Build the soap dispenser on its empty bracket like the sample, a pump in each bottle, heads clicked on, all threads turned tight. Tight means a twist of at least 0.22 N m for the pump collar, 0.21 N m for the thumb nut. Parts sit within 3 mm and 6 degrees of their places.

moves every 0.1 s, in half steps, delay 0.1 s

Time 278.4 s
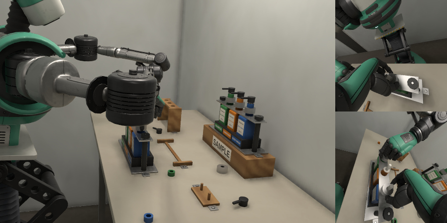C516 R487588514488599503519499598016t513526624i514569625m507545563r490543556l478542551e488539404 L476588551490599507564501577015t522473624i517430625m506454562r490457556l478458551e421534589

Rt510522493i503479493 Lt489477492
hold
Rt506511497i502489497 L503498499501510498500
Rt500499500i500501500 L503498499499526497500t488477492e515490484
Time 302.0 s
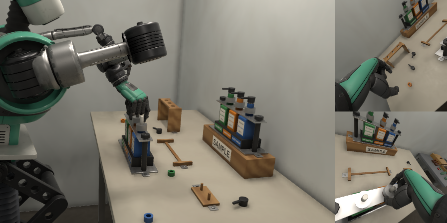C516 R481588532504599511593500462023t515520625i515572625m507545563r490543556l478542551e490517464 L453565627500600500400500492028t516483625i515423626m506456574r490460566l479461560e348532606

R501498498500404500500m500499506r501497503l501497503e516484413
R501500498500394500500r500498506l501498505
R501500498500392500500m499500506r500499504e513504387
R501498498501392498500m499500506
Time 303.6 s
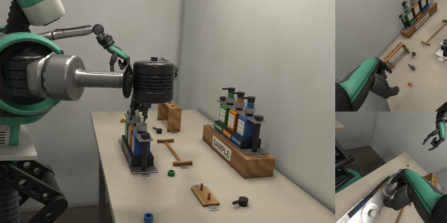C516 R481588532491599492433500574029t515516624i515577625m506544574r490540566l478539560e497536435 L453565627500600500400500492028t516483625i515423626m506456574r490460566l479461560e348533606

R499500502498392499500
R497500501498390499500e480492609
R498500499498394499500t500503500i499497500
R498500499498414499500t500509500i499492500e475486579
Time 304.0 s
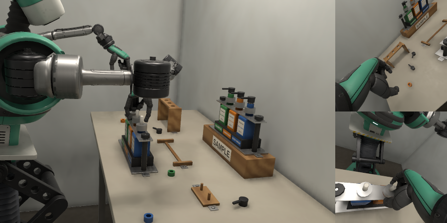C516 R481587533499599488400499504029t515516624i515577625m506544574r490540566l478539560e495538457 L453565627500600500400500492028t516483625i515423626m506456574r490460566l479461560e348532606

R498500499499438497500t500503500i500498500
R501498498499466497500t501508499i501493499m500500499r500500499l500500499
Rt500503500i500495500m500500501r500500501l501500500
Rt500501500i500498500
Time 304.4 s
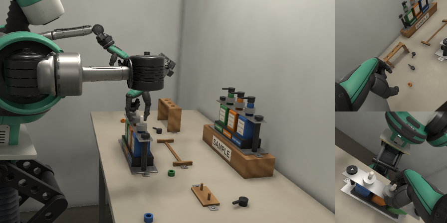C516 R481587533503599489406499467021t515522624i515572625m506544573r490540565l478539559e491536469 L453565627500600500400500492028t516483625i515423626m506456574r490460566l479461560e348532606

R501500498499504497500t500504499i500496499m501500500r500499500
R500502500499522497500t500510498i501490498m500500497r500500497l500500498
R502502501500546500500t501514497i502486497
R503500499502574501500m500500497r500500497l501500497e522502440
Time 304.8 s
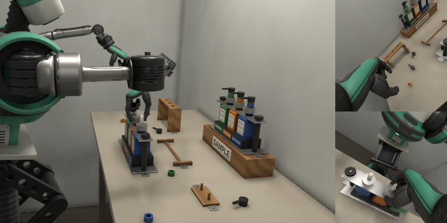C516 R481588533503599488403500477019t514523624i515571625m506544572r490540565l479539559e492536468 L452565627500600500400500492028t516483625i515423626m506456574r490460566l479461560e348532606

R504500498503596499500t503515497i502486497m500500497r500500497l501500497
R504500498501606498500i501486497m500500497r500500497e523496398
R503500499502608501500m500500497r500500497l500500498
R503500499502610501500m500500497r500500497l500500498e506484390
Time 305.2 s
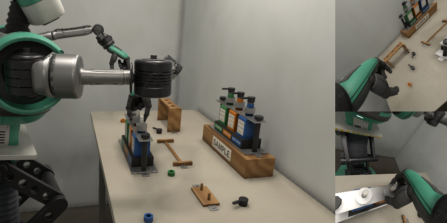C516 R481588533494599489415501553018t514524624i516571625m506544568r490540561l479539555e497536446 L453565627500600500400500492028t516483625i515423626m506456574r490460566l479461560e348532606

R502500497503610499500
R502500497503602499500t503514497m500500497r500501497l500501498e492462416
R502500497503594499500e487446435
R500500496502588501500
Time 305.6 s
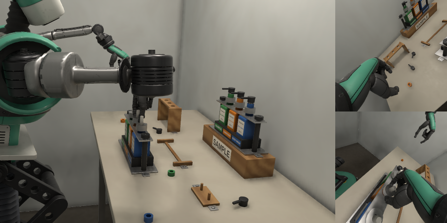C516 R481588533489599496474501596018t515524624i516571625m506544565r490541558l479540553e496528429 L452565627500600500400500492028t516483625i515423626m506456574r490460566l479461560e348532606

R499500497502580501500m500501498r499501499l500501499e486440477
R499500497500574500500
R499500497500574500500t502511497i501488497r500501499l500501499e488450507
R499500497500576500500t502507499i500492499r500502499l500501499
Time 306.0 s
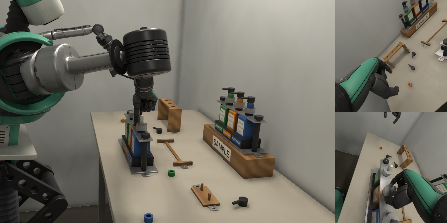C516 R481588532488599502523501597019t515524624i516571625m506545563r490541557l478541552e493519426 L453565627500600500400500492028t516483625i515423626m506456574r490460566l479461560e348532606

R499500497500578500500t502505499i500494499m500500501
R498500499502588501500t502506499i500493499r500501501l500500501e501484550
R500500500502602501500t502508499i501491498r500500501
R500500500500608500500t501509498i501489498l501500500e497480598
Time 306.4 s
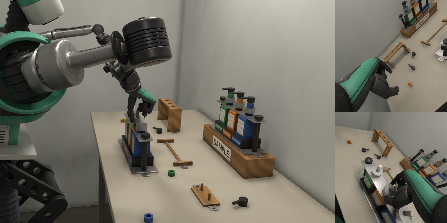C516 R481588532492599510581501559019t516523624i515571625m506545564r490543557l478542552e493514436 L453565627500600500400500492028t516483625i515423626m506456574r490460566l479461560e348532606

R497500501500610500500t501511498i501488498m500500499r500500499
R497500501500610500500t501513497i501488497e483494615
R496500500500608500500t502515497i502486497
R496500500498590499500t502515497
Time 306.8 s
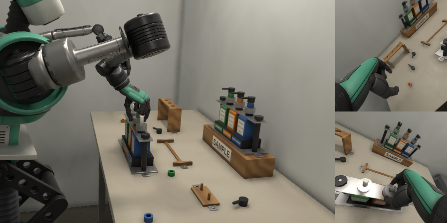C516 R481588532501599513600500493019t515523624i515570625m506545563r490543556l479542551e491512453 L453565627500600500400500492028t516483625i515423626m506456574r490460566l479461560e348532606

R496500500497568501500
R498500499499540502500t501513497i501488497
Rt501508498i500492498
Rt501506499i500494499
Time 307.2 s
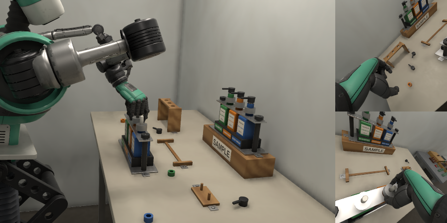C516 R481588532506599511588500453019t515523624i515570626m506545563r490543556l479542551e489515466 L453565628500600500400500492028t516483625i515423626m506456574r490460566l479461560e348532606

Rm500500501r500500501l500499501
Rt501506499i501495499l500500501
Rt500502500i500498500
Rt500499500i500500499m500500499r500500499l500501499
Rt500499500i500501500m500500499l500500499
Rt500498500i500502500
R500500500500484500500t500498500i500502500e499488490
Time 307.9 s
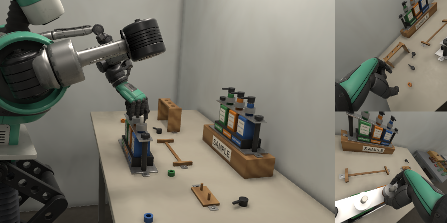C516 R481588532506599511588500453022t515521624i515572625m506545563r490542556l478542551e489515466 L453565627500600500400500492028t516483625i515423626m506456574r490460566l479461560e348532606

R500498500500460500500t500496500i500505500m500500501
R501498498500430500500t500495500m500499505r500499502l500500503
R503498499500406500500t500497500m500500506r500498506l501498505e517488418
R502498497500394500500m500500506r500499505l500499503
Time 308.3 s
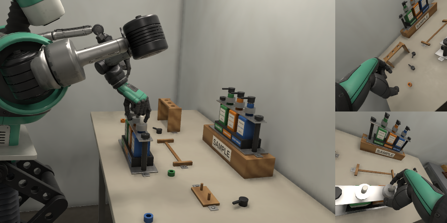C516 R481588532501599512599500488028t515517624i515577625m506544566r490542557l478542553e490513459 L453565628500600500400500492028t516483625i515423626m506456574r490460566l479461560e348533606

R501498498500390500500m500500506r500499503l501498505e515506388
R501500498500390500500m500499505r500500502
R502500501501390498500e501516403
R502500501500402500500m500500502r500500502l500500502e495506430
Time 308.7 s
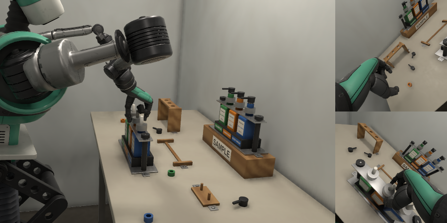C516 R481588532492599508578501563029t515516624i515577625m506543573r490540562l479539558e493514438 L453565627500600500400500492028t516483625i515423626m506456574r490460566l479461560e348532606

R503498499502416501500r500500502e491496459
R502496501502424501500
R502498501502428501500r500500502
R502498504502430501500e513550494
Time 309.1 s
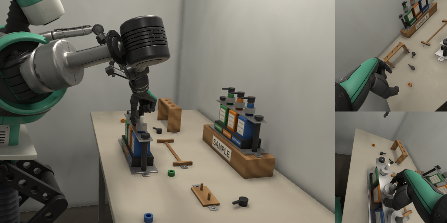C516 R481588532489599502527501596029t515516624i515577626m506543574r490540564l478539559e492514427 L452565627500600500400500492028t516483625i515423626m506456574r490460566l479461560e348532606

R502500504500430500500
R502502501500424500500
R502500501500414500500
R499500502500406500500
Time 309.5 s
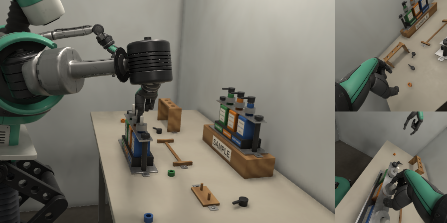C516 R481588532488599496473500596029t515516624i515577626m506544574r490540566l479539560e495524428 L453565627500600500400500492028t516483625i515423626m506456574r490460566l479461560e348532606

R498500503500398500500
R498500503500392500500e503530595
R496500502500390500500
R497500501498390499500e486506610
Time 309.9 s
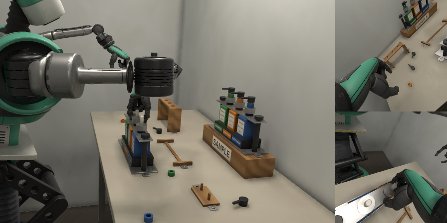C516 R481588532494599490415500552029t515516624i515577626m506544574r490540566l479539560e497534443 L453565627500600500400500492028t516483625i515423626m506456574r490460566l479461560e348532606

R497500498498390499500
R498498499498398499500t500505500i500495500e473496594
R498500499498418499500t500510500i500490500
R501500498498446496500t500506499i500494499
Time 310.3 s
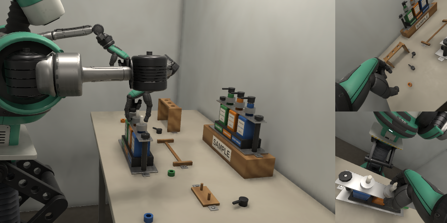C516 R481588532502599489404499473023t515520624i515573626m506544574r490540566l479539560e492535467 L453565628500600500400500492028t516483625i515423626m506456574r490460566l479461560e348532606

R501500498498474496500t500500499i500499500
R501500498499492497500t500506499i501492499m500500499
Rt501517497i502482496m500500497r500500497l500500498
R500500500500508500500t502526493i504473491l501500497
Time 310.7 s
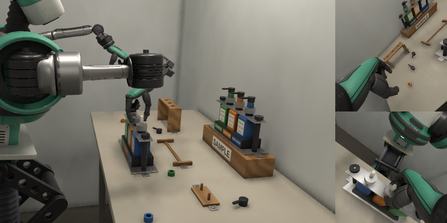C516 R481588532504599489408500462020t515522624i515570625m506543574r490540566l479539559e491535470 L453565627500600500400500492028t516483625i515423626m506456574r490460566l479461560e348532606

R500500500500530500500t503526492i504474491m500500497
R502500501501556498500t503527492i504473491m500500497r500500497l501501497e517496459
R503500499501582498500m500500497
R504500498500602500500m500500497r499500497l500500498e525496409
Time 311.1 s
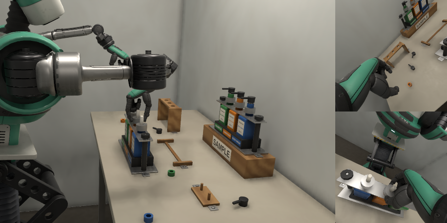C516 R481588533502599488401501489018t514524624i517569625m506544570r491540562l479540556e493535465 L453565628500600500400500492028t516483625i515423626m506456574r490460566l479461560e348532606

R504500498502612501500m500500497r499500497l500500498
R504500498503612499500e514486390
R502500497503612499500m500500497r500501497l500501498
R502500497503610499500e497470405
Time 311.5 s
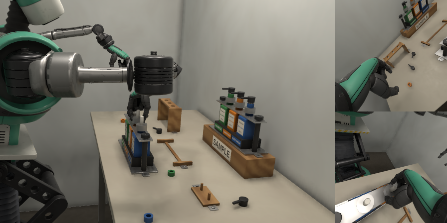C516 R481588532493599490423501564017t514524624i517569625m506544566r490540559l479540553e497534445 L452565627500600500400500492028t516483625i515423626m506456574r490460566l479461560e348532606

R502500497502602501500
R502500497503592499500t505526492m500501498r500501499l500501498e485440443
R502500497503582499500
R502500497501574498500e481430485
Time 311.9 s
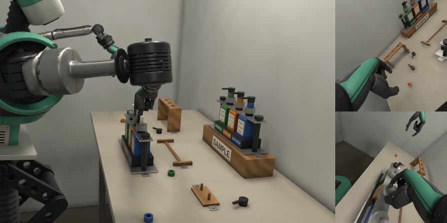C516 R481588532488599498484500599018t515524624i517570626m506544564r490541557l478541551e495525429 L453565627500600500400500492028t516483625i515423626m506456574r490460566l479461560e348532606

R500500496500570500500r500502499e485448497
R499500497500562500500
R499500497500558500500
R500500496500554500500
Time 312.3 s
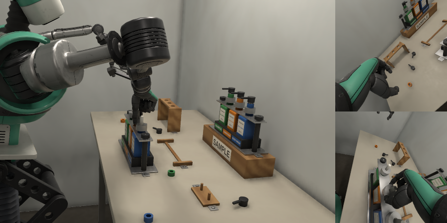C516 R481588532488599504532500595018t516524624i517570626m506545563r490543556l478542551e492514427 L453565628500600500400500492028t516483625i515423626m506456574r490460566l479461560e348532606

R502498497500554500500
R501498498500554500500e500488526
R499498497501556498500
R499498497501556498500
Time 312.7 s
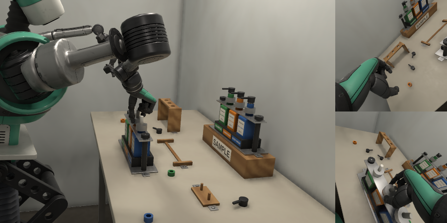C516 R481589532491599508566500575018t516524624i517570626m506545563r490543556l478542551e492513431 L453565627500600500400500492028t516483625i515423626m506456574r490460566l479461560e348532606

R499498497500554500500
R502498497499554502500t507526492e496488550
R503500495499556502500
R502500494500556500500t510526491
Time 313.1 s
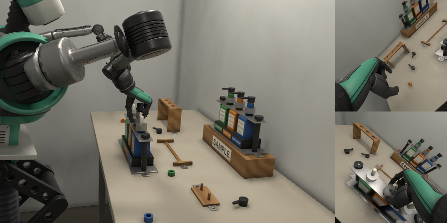C516 R481589532494599511589500545017t512524624i519569626m506545563r490543556l478542551e492511440 L452565628500600500400500492028t516483625i515423626m506456574r490460566l479461560e348532606

R500500493498554499500e493494555
R500500493498546499500t513527491
R499500497500534500500
R498500499499520502500t514527491
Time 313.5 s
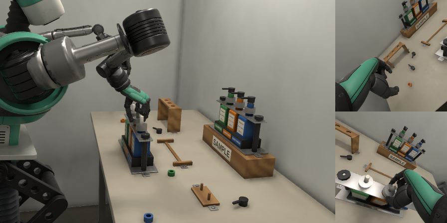C516 R481589532499599513599499513017t511524624i519569626m506545563r490543556l478542551e491510450 L453565627500600500400500492028t516483625i515423626m506456574r490460566l479461560e348532606

hold
Rt515527491
hold
Rt512519495i499481494
Rt503506499i499494499
Rt500499500i500501500
Rt500499500i501501500
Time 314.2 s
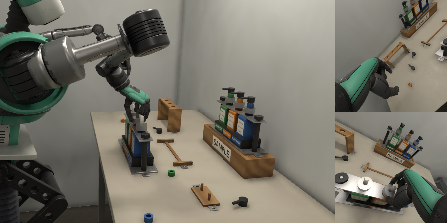C516 R481589532499599512600500508018t511524624i518569626m506545563r490543556l478542551e491510452 L453565627500600500400500492028t516483625i515423626m506456574r490460566l479461560e348532606

Rt501498500i501501500
Rt501498500i501502500
R500496500t502493500i500506500m500499502r500499502l500499501
R500488500t503493500i498508499m500499506r500498504l500499503
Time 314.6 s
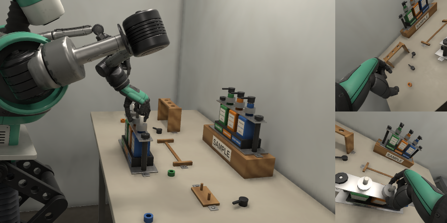C516 R481589531499599512600500507022t510521624i519572626m506545563r490543556l478542551e491510452 L453565627500600500400500492028t516483625i515423626m506456574r490460566l479461560e348532606

R500474500t503495500i497504499m500498507r500496505l501498506
R500456500t503499501i497501500m500499507r500498506l500500504e491476487
R500444500m500500505r500500504l500500502
R500452500i499500500m500501504r500501503l500500502
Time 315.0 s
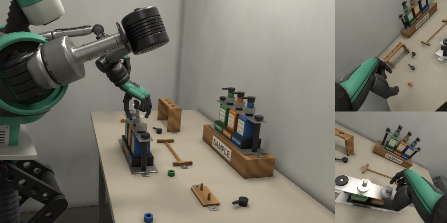C516 R481583532499599512600500507030t514515624i517578625m506543570r490540561l478540555e490508451 L453565627500600500400500492028t516483625i515423626m506456574r490460566l479461560e348532606

R501468498i499500500r500500502
R501486498r500500502
R500494500r500500502l500500502
hold
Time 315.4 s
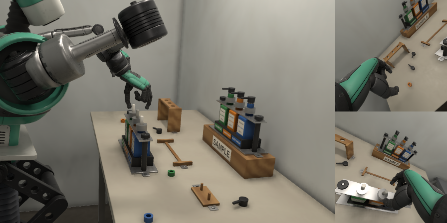C516 R481576531499599512600500507030t515516625i515578626m506544574r490540564l478540557e489505448 L453565627500600500400500492028t516483625i515423626m506456574r490460566l479461560e348532606

hold
Rl501499501
Lt499504501i501495501m500500505
Lt499513501i501486501m499497522
Lt500522500i504480500m498475543
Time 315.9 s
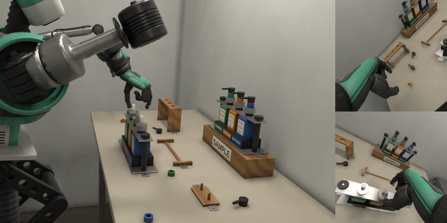C516 R481576531499599512600500507030t515516625i515578626m506544574r490541566l479539559e489505448 L453565627500600500400500492030t515484625i515422626m506456575r490460566l479461560e348532606

Lt500524498i506477498m500443544
Li505486498m500442527
Lt500508498i505492498m502464506
Lm501485499
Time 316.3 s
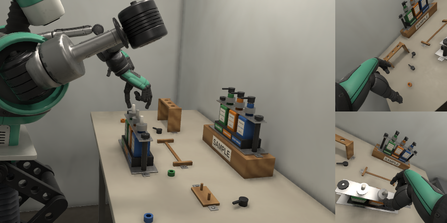C516 R481576531499599512600500507030t515516625i515578626m506544574r490541566l479539560e489505448 L453565627500600500400500492092t515510624i521396625m505409626r490460566l479461560e348532606

hold
hold
Rt500496501i501505501m500500506
Rt500487501i503514501m499506525
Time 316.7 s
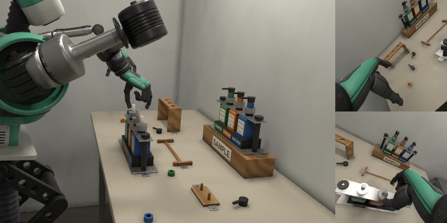C516 R481576531499599512600500507030t515516625i515578626m506544574r490541566l479539560e489505448 L453565627500600500400500492096t515512623i523397625m506394625r490460566l479461560e348532606

Rt500479499i505523499m498532545
Rt501477498m501557543
Ri503512498m504554526
Ri504506499m500535506
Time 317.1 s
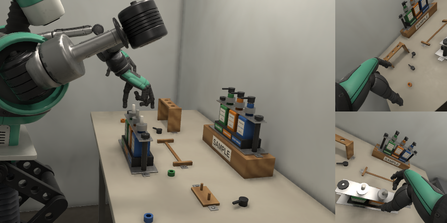C516 R481576531499599512600500507074t515496625i520600625m506571619r490541566l479539560e489505448 L453565627500600500400500492096t515512623i523397625m506394625r490460566l479461560e348532606

Ri503503499m500514499
Rt500499500
R501498498t500507501i500497501m500497500
R506494494500494500500t500513501i500494500m500490500
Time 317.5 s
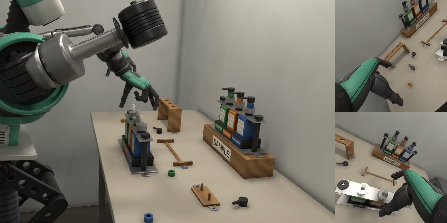C516 R481576531499599512600500507096t515488623i523603625m507606625r490541566l479539560e489505448 L453565627500600500400500492096t515512623i523397625m506394625r490460566l479461560e348532606

R515490484498488499500t500513501i500491500m500487500
R534492465498480499500t500510500i500491499m500488500
R550496444498474499500i500490499m500488500e503510402
R560504425497470498500t499503498i500489500m500488500
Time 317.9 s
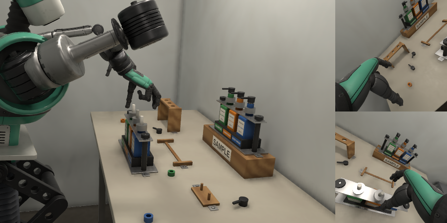C516 R485575528498599511599500515075t516503626i523593626m507593625r490541566l479539560e490506441 L452565628500600500400500492096t515512623i523397625m506394625r490460566l479461560e348532606

R563510412496466500500t499508500i500487500m500488500
R559518405496466500500t500513500i500488500m500489500
R551520402497466498500t500512500i500495500m500495500
R543524399497466498500t500504500m500499500
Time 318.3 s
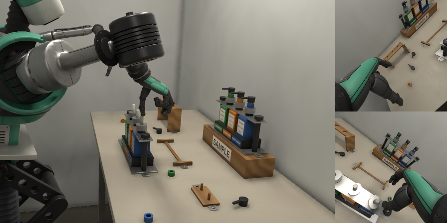C516 R498577510496600508592500538053t515511625i523578625m507578625r490541566l479539560e488514413 L453565627500600500400500492096t515512623i523397625m506394625r490460566l479461560e348532606

R538526396497466498500t500505499i500496499m500496499r500500499l500500499
R530528394497466498500t500501500i500497500m500498500r499500500l500500501
R523530394497466498500t500504500m500498500l500501500
R516534394495466497500t501514498i500494500m500494499r500500498l500500498
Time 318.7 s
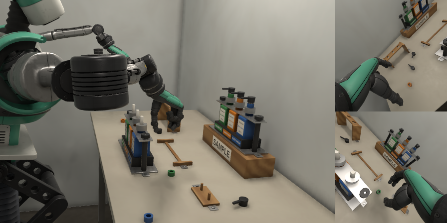C516 R506583486496600506578499563041t515518624i523574625m507574625r490540566l479539560e468535382 L453565627500600500400500492096t515512623i523397625m506394625r490460566l479461560e348532606

R508536391495466497500t500503500i500499500m500498500r501500500l501500500
R501538391495466497500t500498500i500501500m500501500r500500501l500500501
R493540393497466498500m500504501l500500501e397558467
R487542394497466498500e401554479
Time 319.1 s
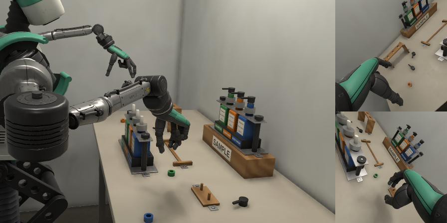C516 R508590466497600503563499578034t515523624i523572625m507572625r490540566l479539559e451546373 L453565627500600500400500492096t515512623i523397625m506394625r490460566l479461560e348532606

R481544397497466498500e408544488
R474548400497466498500e416530494
R468552408497468498500e425526499
R469554423497472498500
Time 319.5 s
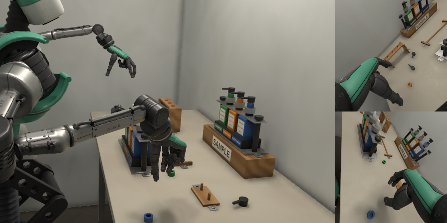C516 R504599444498600502542499591039t515520624i523574625m507574625r490540566l478539560e431556369 L453565627500600500400500492096t515512623i523397625m506394625r490460566l479461560e348532606

R474552441497474498500
R483544463496482500500
R491530485497490501500
R496514495500494500500
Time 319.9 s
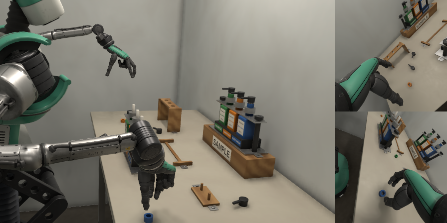C516 R498610431500600500525500597039t515520624i523574625m507574625r490540566l478539560e421558370 L452565627500600500400500492096t515512623i523397625m506394625r490460566l479461560e348532606

hold
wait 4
R500500500
hold
hold
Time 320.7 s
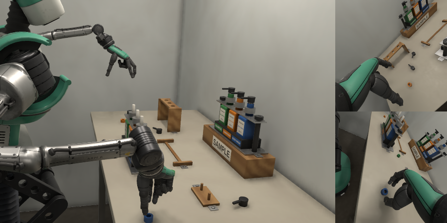C516 R498612431500600500523500597039t515520624i523574625m507574625r490540566l478539560e421558370 L453565627500600500400500492096t515512623i523397625m506394625r490460566l479461560e348532606

R502516501e503506502
R502532504t500502500i500498500m500497500e506506502
R501540503t500508500i500492500m500491500e506504502
R500536500t500512500i500489500m500488500e504502500
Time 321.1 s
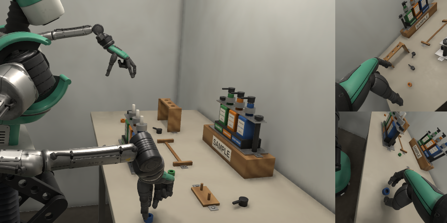C516 R498616431500600500523500597037t515521624i523573625m507573625r490540566l478539560e422559370 L453565627500600500400500492096t515512623i523397625m506394625r490460566l479461560e348532606

R500522500t500511500i500489500m500490500e500502500
Rt500503499i500499499m500498499r500500499
Rt501508498i500497499m500496498r500500497l501500498
Rt501514496i499494498m499494497
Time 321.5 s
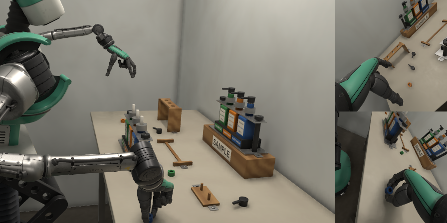C516 R498620431500600500523500597019t515529624i524564625m507564625r490540566l478539559e422560370 L453565627500600500400500492096t515512623i523397625m506394625r490460566l479461560e348532606

Rt501514496i499492498m499493497r500500497l501500497
Rt501511497m499494498r500500497
Rt501508498i499494499m500495499l501500498
Rr500500497l500500498
